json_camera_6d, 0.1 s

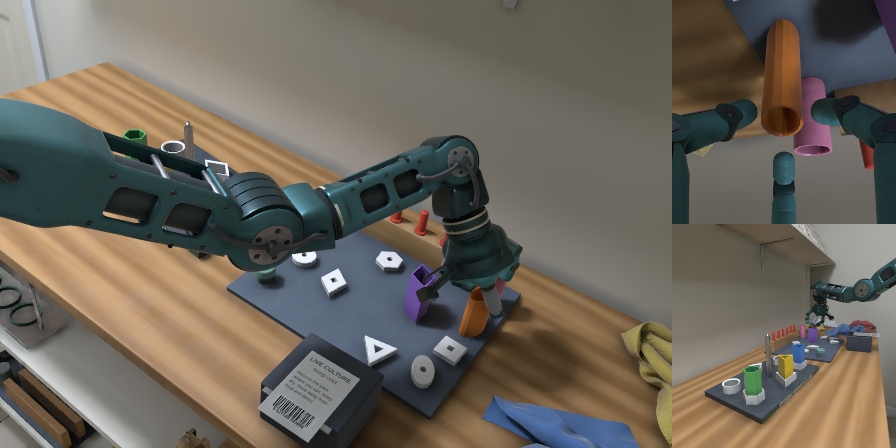R 231 97 929, 35 52 78, -12 -80 59, 47, tips 0 -32 152, 28 16 153, -28 16 153. Base. Camera 711, 10 -79 -61
{"arm": {"position": [0.231, 0.097, 0.929], "rotation": [-0.928, 0.301, 0.219, -0.119, -0.799, 0.590], "gripper": 0.047, "thumb": [0.000, -0.032, 0.152], "index": [0.028, 0.016, 0.153], "middle": [-0.028, 0.016, 0.153]}, "base": [0.000, 0.000, 0.000]}

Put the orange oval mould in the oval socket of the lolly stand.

{"arm": {"position": [0.231, 0.097, 0.929], "rotation": [-0.928, 0.300, 0.219, -0.119, -0.799, 0.590], "gripper": 0.046, "thumb": [0.000, -0.031, 0.153], "index": [0.026, 0.015, 0.153], "middle": [-0.026, 0.015, 0.153]}, "base": [0.000, 0.000, 0.000]}
